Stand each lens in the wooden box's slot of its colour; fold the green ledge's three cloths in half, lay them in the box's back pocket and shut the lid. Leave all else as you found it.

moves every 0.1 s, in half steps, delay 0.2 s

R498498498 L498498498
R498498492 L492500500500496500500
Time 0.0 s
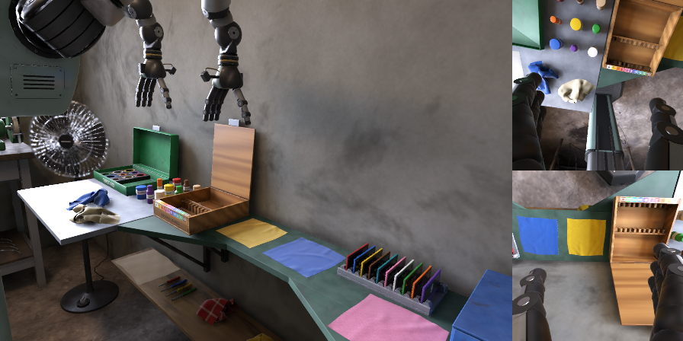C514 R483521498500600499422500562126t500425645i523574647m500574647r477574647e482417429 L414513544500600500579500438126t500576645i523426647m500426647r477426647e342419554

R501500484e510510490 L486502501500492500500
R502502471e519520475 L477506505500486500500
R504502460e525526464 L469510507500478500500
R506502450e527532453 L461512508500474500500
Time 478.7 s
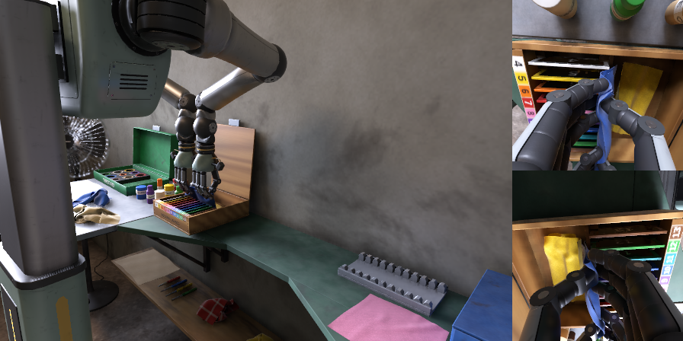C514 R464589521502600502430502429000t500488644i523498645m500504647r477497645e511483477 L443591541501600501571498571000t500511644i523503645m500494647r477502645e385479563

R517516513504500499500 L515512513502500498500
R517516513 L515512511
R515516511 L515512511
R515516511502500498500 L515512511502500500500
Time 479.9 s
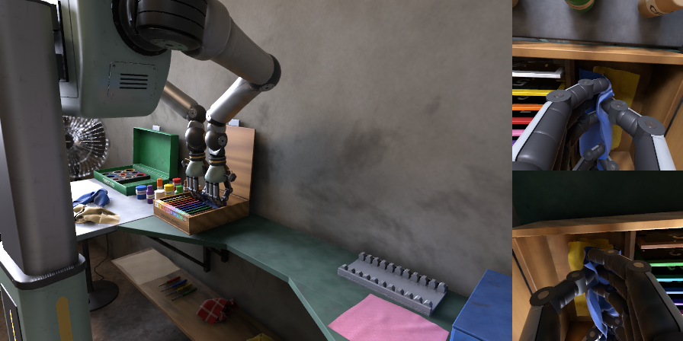C514 R474601531506600506430508429000t500488644i523498645m500504647r477497645e507489477 L452600550506600505570492571000t500511644i523503645m500494647r477502645e391483562

R514508509509500492500 L512508510509498492500
R512504508507500494500 L511504506509500492500
R508502507505500495500 L509502504
R507502503 L505502503503500497500
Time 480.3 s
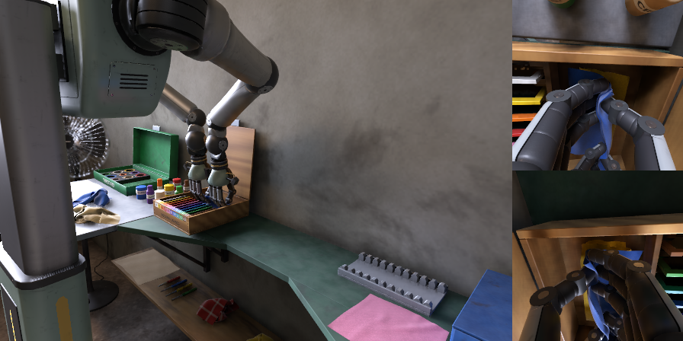C514 R478604534511599511431516429000t500488644i523498645m500504648r477497645e506490478 L455603553510599511569485571000t500511644i523503645m500495647r477502645e391486562

R502500500
R502498498502500500500 L500498498502500498500
hold
hold
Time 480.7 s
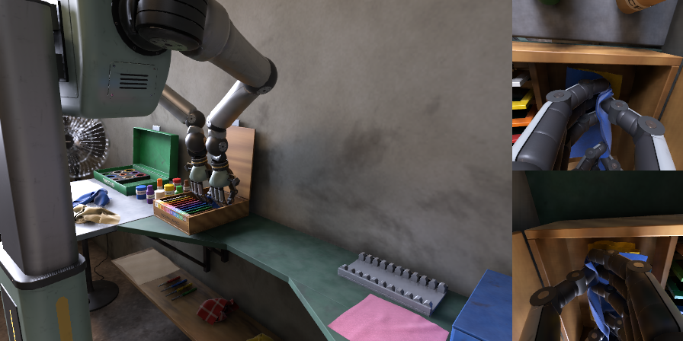C514 R479604536513598513431519430000t500488644i523498645m500504648r477497645e505490478 L457604555513598514569481570000t500511644i523503645m500495647r477502645e391486562

hold
Lm500507497
Rt500504499i500504501m500496498r500504501 Lt500496499i500496501m500503498r500496501
Rt500499500i500511501m500505499r500512501 Lt500502500i500487502m500496499r500489502
Rt500495501i500515501m500510499r500514501 Lt500505501i500482502m500491500r500485502
Rt500494501i500514501m500511499r500515501 Lt500507501i500485501m500490499r500486501
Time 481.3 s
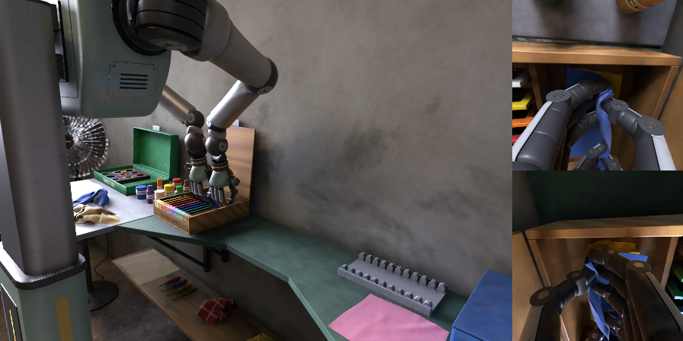C514 R479604536514598514431520430000t500488644i523499645m500504648r477497645e505490478 L457604555514598514569480570000t500511644i523503645m500494647r477501645e391486562

Rt500495501 Lt500505501m500493500
Rm500504500
Li500498500
hold
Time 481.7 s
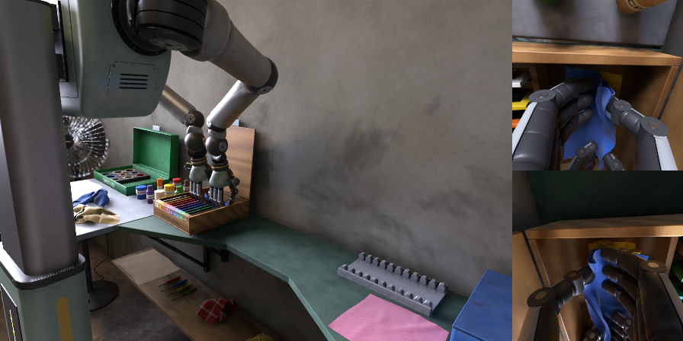C514 R479604536514598514431520430013t500484645i523514646m500514646r477512646e505490478 L457604555514598514569480570012t500516645i523487647m500486646r477486647e391486562

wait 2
L499496496
R500496498502502498500 L499494496502500500500
R499492496505502495500 L502490498505500497500
R497490497507500494500 L500488498507500494500
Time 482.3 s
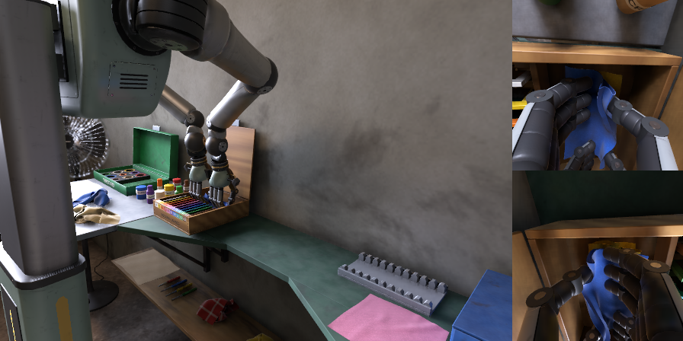C514 R479604536514598514431520430015t500483645i523515647m500515646r477515646e505490478 L456604554514598514569480570014t500517645i523485647m500485647r477485647e390486562

R499490496507500494500 L500486498507500492500
R500488498509502492500e495490505 L499486496507502492500
R500488498509500492500 L500486498509502492500
R500490498509500492500 L502486500510500490500
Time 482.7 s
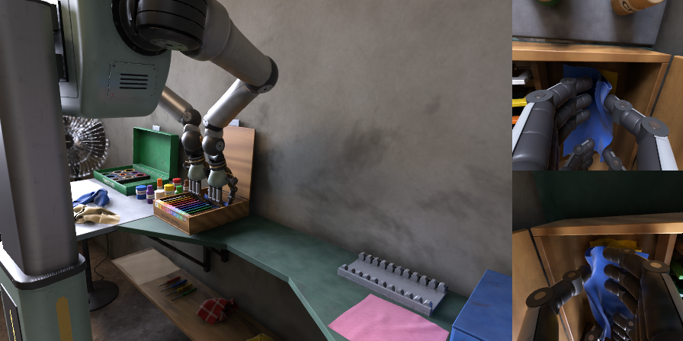C514 R479603536518597519432526432015t500483645i523515647m500515646r477515646e505489478 L457601555518597519568474569014t500517645i523485647m500485647r477485647e388485562

R502492498509500492500 L504486499510500490500
R502490498507500492500e500508498 L502486500510500492500
R502492498507500492500e501514496 L504490501510500490500
R503494497509500492500e501514496 L507494503508500490500
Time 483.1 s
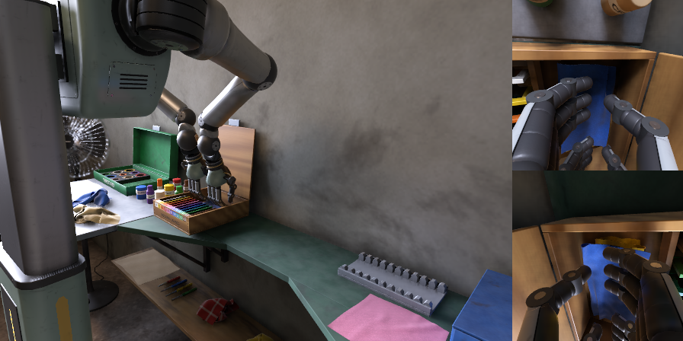C514 R479601536524594525434534433015t500483645i523515647m500515646r477515646e505488478 L457599555525594525566465566014t500517645i523485647m500485647r477485647e384485563

R504496499509500492500 L507500503507500494500
R505498503509500492500 L507504505507500494500
R505502503507500492500 L508506507505500495500
R505504503505500495500e497518497 L505506505503500495500
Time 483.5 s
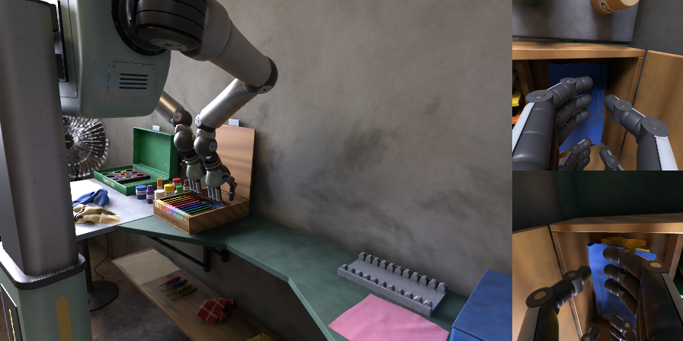C514 R480600537529591530436542436015t500483645i523515647m500515646r477515646e505490478 L459598556530590531564457564014t500517645i523485647m500485647r477485647e382485563

R505504503505500497500e504524491 L507506505503500497500
R506506501e501520494 L507506505
R506506501e499514496 L509506502
R504506501e498508498 L507508503
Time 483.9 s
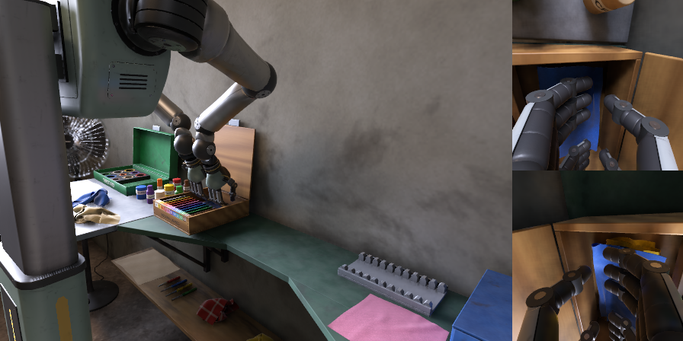C514 R481601538533588533437547437015t500483645i523515647m500515646r477515646e505493477 L460600558533589533563454562014t500517645i523485647m500485647r477485647e382487562

R502504502 L505506503
R502504500 L504506501
R502502500 L502504500
R502500500 L502502500
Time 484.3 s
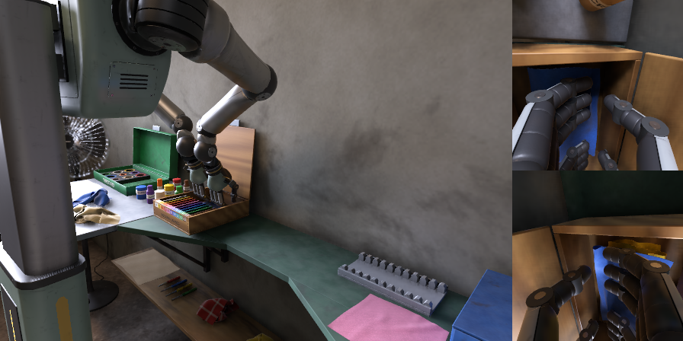C514 R482602539533588533437547437015t500483645i523515647m500515646r477515646e505494476 L461602560533588533563453562014t500517645i523485647m500485647r477485647e384488562

R502500498500500498500
hold
hold
hold
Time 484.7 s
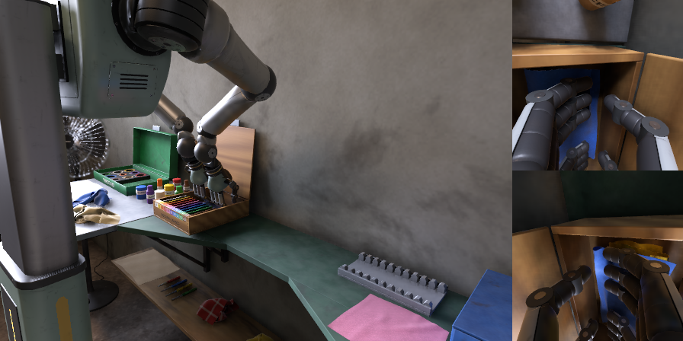C514 R482603539533588533438547437015t500483645i523515647m500515646r477515646e504495477 L462603560533589533563454562014t500517645i523485647m500485647r477485647e384489562

R499490496500500502500 L499490496
R499480496 L499482496498500500500
R501472496498500502500 L498472498
R498466492497500503500 L495464497497498503500
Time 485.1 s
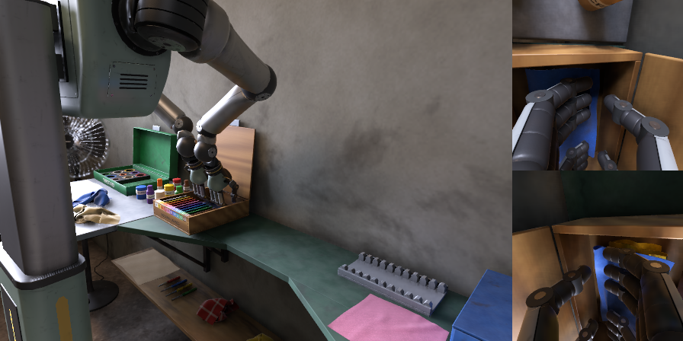C514 R482602539533589533438547437015t500483645i523515647m500515646r477515646e505495477 L462601560533589533563454563014t500517645i523485647m500485647r477485647e384488562

R496460489493500506500 L492458493495498507500
R491458486490500510500 L488458490492500510500e503468505
R488460482488500513500 L487462486486500513500
R486462481485500515500 L484464481485500515500
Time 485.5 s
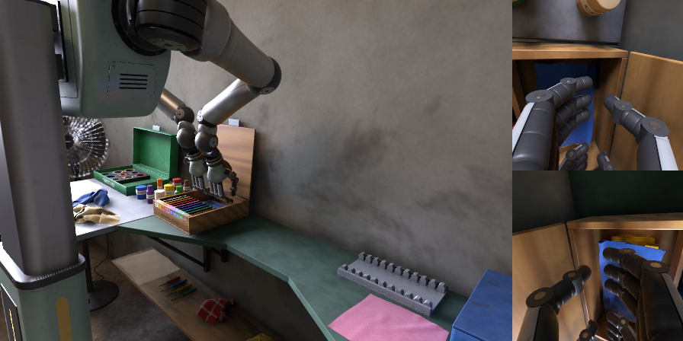C514 R481594538529591530436542436015t500483645i523515647m500515646r477515646e508490476 L460594559530591530564458565014t500517645i523485647m500485647r477485647e382484563

R484466481483500516500 L483466479483500518500
R481466479483500518500 L483464479483500518500
R481466479483500518500 L481464479483500518500
R483466477483500516500e505472503 L481466479483500518500
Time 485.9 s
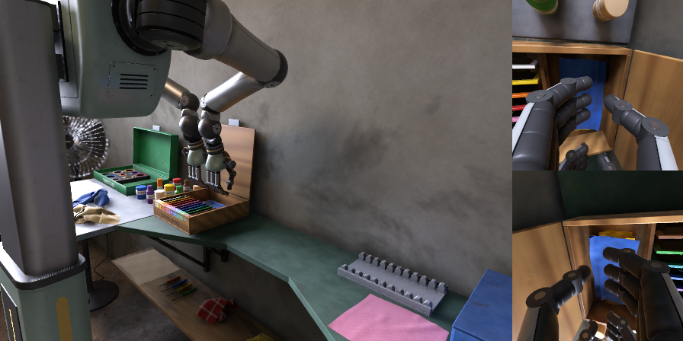C514 R477587534518596519432527432015t500483645i523515647m500515646r477515646e511486475 L456586555519596519568473569014t500517645i523485647m500485647r477485647e383477564

R484472481484500514500e499464506 L486470483485500515500
R486476484488500513500e501474504 L488476484488500513500
R491482488491500508500 L491482488491500508500
R494488491493500506500 L494488491495500505500
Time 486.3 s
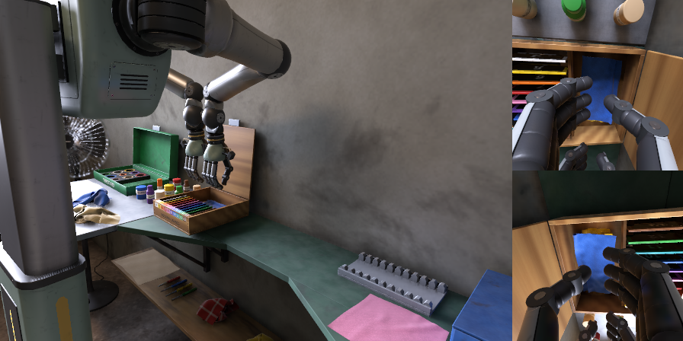C514 R473580530507599508430511430015t500483645i523515647m500515646r477515646e513480475 L452580551508599507570489571014t500517645i523485647m500485647r477485647e385473564

R497494495 L497494495497500505500
hold
hold
hold
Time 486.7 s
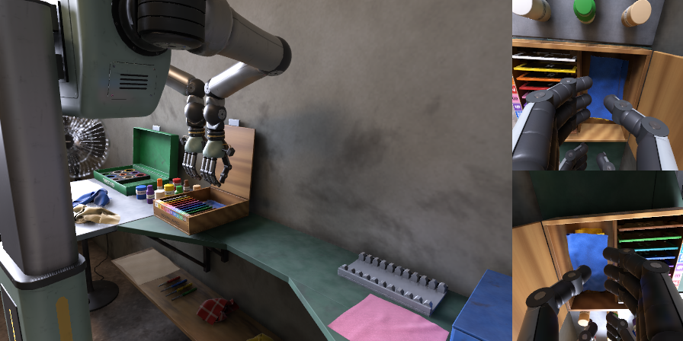C514 R472578529504600504429505429015t500483645i523515647m500515646r477515646e514478476 L451578550504600504570495571014t500517645i523485647m500485647r477485647e386471564

B500498498
B500490493
B499478485
B498467476
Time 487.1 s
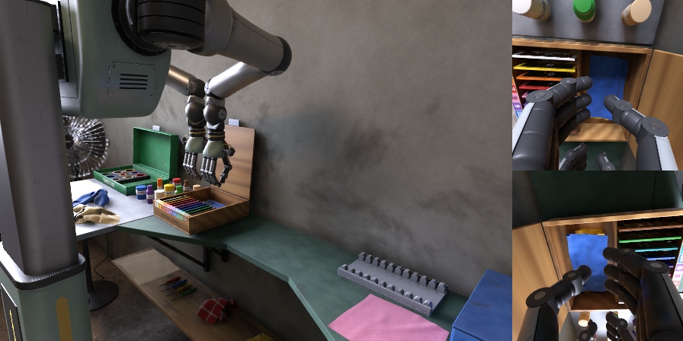C514 R473579528504600504429505430015t500483645i523515647m500515646r477515646e514478475 L452578550504600503571495571014t500517645i523485647m500485647r477485647e387471564

B498457469
R508496490 B497449463
B496443459
B496439456
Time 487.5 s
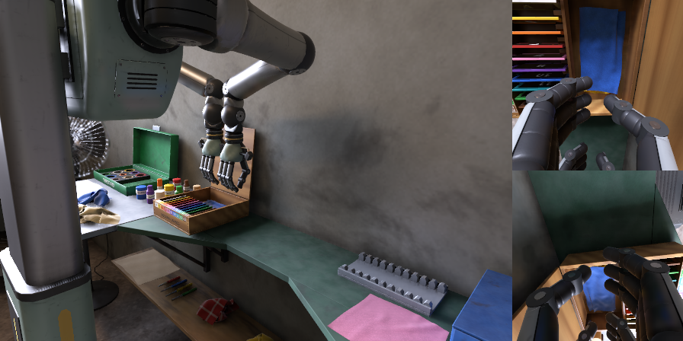C514 R492579512504600503424505436015t500483645i523515647m500515646r477515646e528478458 L473578535504600503576495565014t500517645i523485647m500485647r477485647e407471556

B496435453
B495436453
B495436453
B496441456
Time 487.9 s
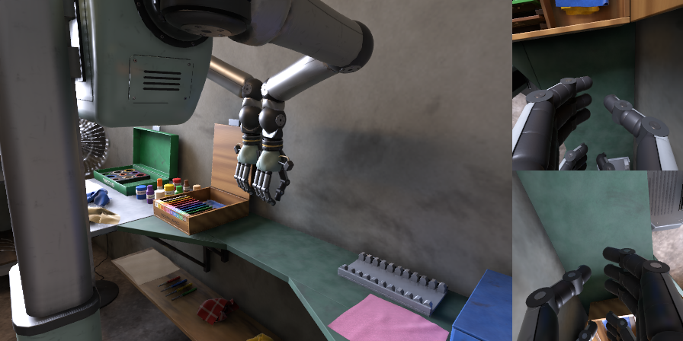C514 R523578481504600503416505447015t500483645i523515647m500515646r477515646e549478425 L507578506504600503584495554014t500517645i523485647m500485647r477485647e442471537

B496444459
B497453466
B498463473
B498472479
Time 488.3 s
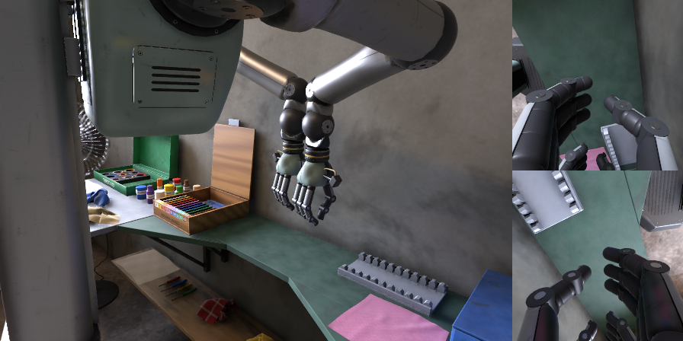C514 R547578447504600503409505458015t500483645i523515647m500515646r477515646e566478387 L535578474504600502590495542014t500517645i523485647m500485647r477485647e475471513

B499483487
hold
hold
hold
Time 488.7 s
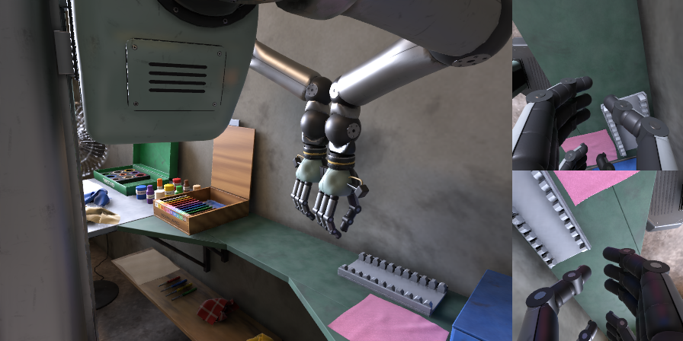C514 R556578432505600503407505463015t500483645i523515647m500515646r477515646e573478368 L545578460504600502593495537014t500517645i523485647m500485647r477485647e490471499

hold
hold
hold
hold
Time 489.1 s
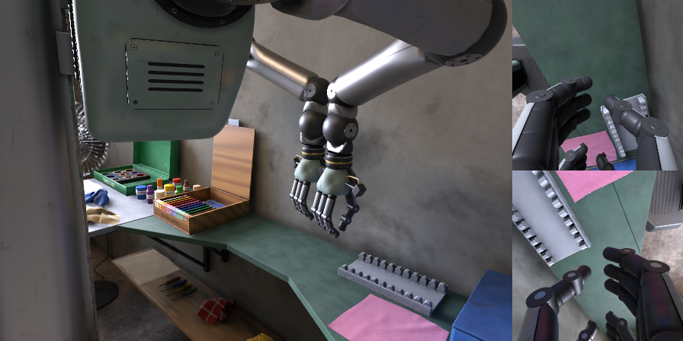C514 R555578434505600502407505463015t500483645i523515647m500515646r477515646e573478368 L544578462505600502593495538014t500517645i523485647m500485647r477485647e490471499

hold
hold
R503500487500498500500t500498500i500502500m500502500r500503500 L501500485500498500500t500502500i500498500m500498500r500498500
R510500471500496500500t500494500i500506500m500506500r500506500 L505500468500496500500t500506500i500495500m500494500r500495500
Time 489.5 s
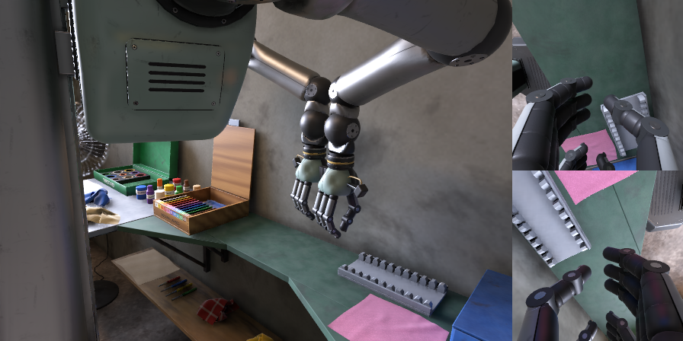C514 R556578433505600502407505463015t500483645i523515647m500515646r477515646e573478368 L545578461505600502593495537014t500517645i523485647m500485647r477485647e491471499

R521500455500492500500t500491500i500509500m500509500r500509500 L512500450500492502500t500509500i500491500m500491500r500491500
R526502441500490502500t500489500i500511500m500511500r500511500 L515502437500490502500t500511500i500489500m500489500r500489500
R532504430498488502500t500488500i500512500m500512500r500512500 L519502424500488502500t500512500i500488500m500488500r500488500
R535504423498486502500t500487500i500512500m500512500r500512500 L521502416498486502500t500513500i500488500m500488500r500488500
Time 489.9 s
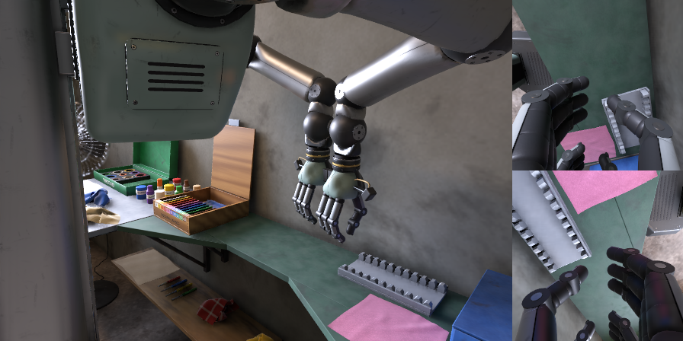C514 R558579426505600502409505459026t500477645i523521647m500521646r477521646e576478363 L546578454504600502591496542026t500522645i523479647m500479647r477479647e495472497

R533504423498486502500t500489500i500511500m500511500r500511500 L519504414498486502500t500512500i500489500m500489500r500489500
R533504423498486502500t500492500i500507500m500507500 L519504414498486500500e558514445
R534504421498484502500 L519504416498486500500
R534506421498484502500 L519504416498486502500
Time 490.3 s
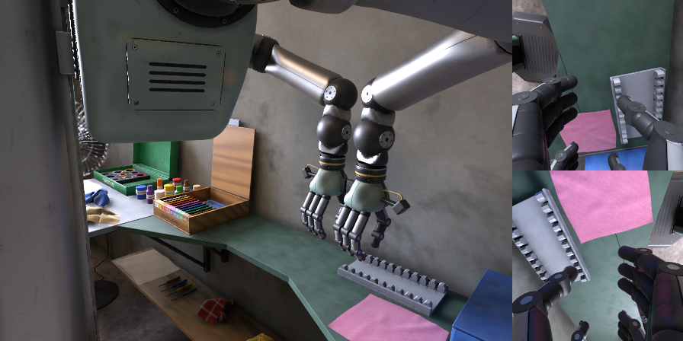C514 R566580410502600501414503450052t500465645i523535647m500535647r477534647e583477349 L551580436502600501586498551052t500535645i523466647m500466647r477466647e507476488

R535510423498486500500e515488435 L520508414498486502500t500501500
R537514425498484500500 L521512416500486502500
R535524433498486502500 L521524424498486502500
R534536440498488502500 L522536430498486500500
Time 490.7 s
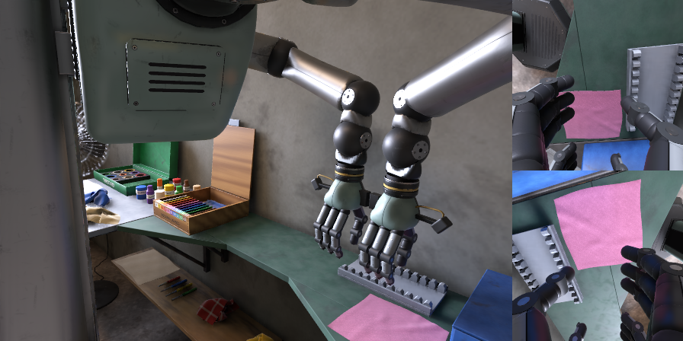C514 R574582393501600501420501440057t500462645i523537647m500537647r477537646e588475333 L556582418500600500580500560057t500538645i523463647m500463647r477463647e518479475

R529544453498490502500 L519544447498490500500
R522542471498492500500 L515542464498492500500
R515532483498494500500 L510532479
R506518491 L503520487500498498500
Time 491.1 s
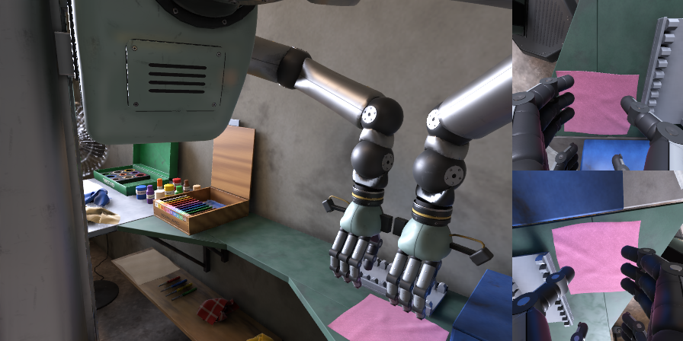C514 R581590381499600500426499433057t500462645i523537647m500537647r477537646e589477321 L561590404499600499574501567057t500538645i523463647m500463647r477463647e525487461

R501508496 L501508494500498498500
hold
L496498501500500500500
R498498500
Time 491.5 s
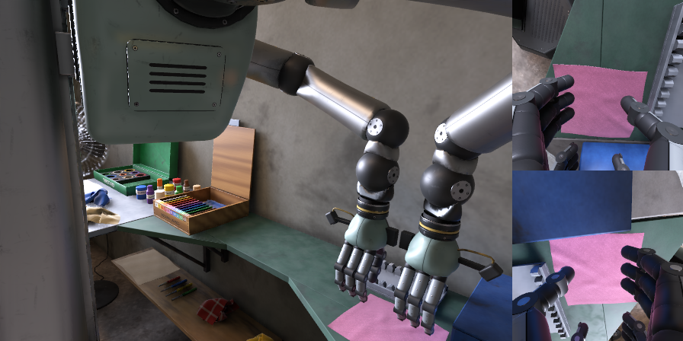C514 R583594379498600499427498432057t500462645i523537647m500537647r477537646e588479320 L562594401499600499573502569057t500538645i523463647m500463647r477463647e526490456

hold
hold
L498498502
R497496503 L497498503
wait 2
